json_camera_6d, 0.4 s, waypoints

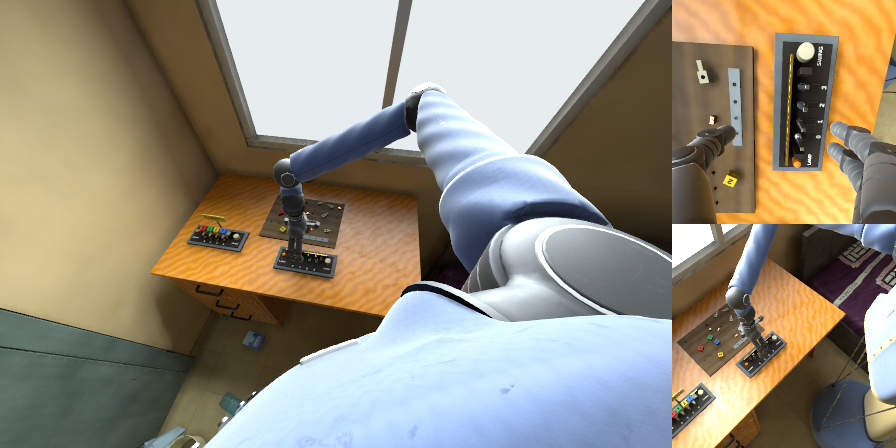R -145 84 952, 0 62 78, -21 77 -61, 124, tips 0 -75 177, 15 71 178, -15 71 178. Base. Head -30 53. Camera 1666, 0 -60 -80
{"arm": {"position": [-0.145, 0.084, 0.952], "rotation": [0.979, 0.163, -0.126, -0.205, 0.765, -0.610], "gripper": 0.124, "thumb": [0.000, -0.075, 0.177], "index": [0.015, 0.071, 0.178], "middle": [-0.015, 0.071, 0.178]}, "base": [0.000, 0.000, 0.000], "head": [-0.520, 0.920]}

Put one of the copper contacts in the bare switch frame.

{"arm": {"position": [-0.140, 0.061, 0.963], "rotation": [0.962, 0.218, -0.165, -0.273, 0.755, -0.597], "gripper": 0.095, "thumb": [0.000, -0.064, 0.177], "index": [0.015, 0.051, 0.178], "middle": [-0.015, 0.052, 0.178]}, "base": [0.000, 0.000, 0.000], "head": [-0.519, 0.919]}
